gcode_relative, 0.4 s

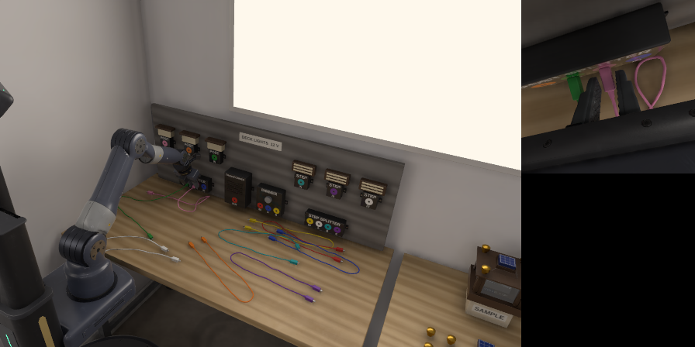R 721 53 69, 48 0 -88, 0 -100 0, 21. Base. Camera -563 -925 1037, 78 38 -49, 46 -89 4

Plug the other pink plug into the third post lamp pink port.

G91 G1 X-30.2 Y6.7 Z30.5 A-0.1 B0.0 C3.5 S30.1
